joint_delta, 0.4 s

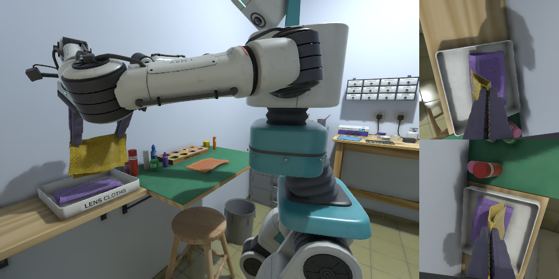R joints 103 0 -101 67 86 -73 -3, 601 58 208, 41 7 -91, -88 32 -37, 4. L joints 79 30 -59 73 67 -90 -74, 648 190 208, 34 -14 -93, 88 -32 37, 4. Torso joints 326. Base. Camera 71 628 336, 31 -93 -21, -95 -31 -1

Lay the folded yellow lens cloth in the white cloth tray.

R468429487355459529445501 L503462503383474584414501
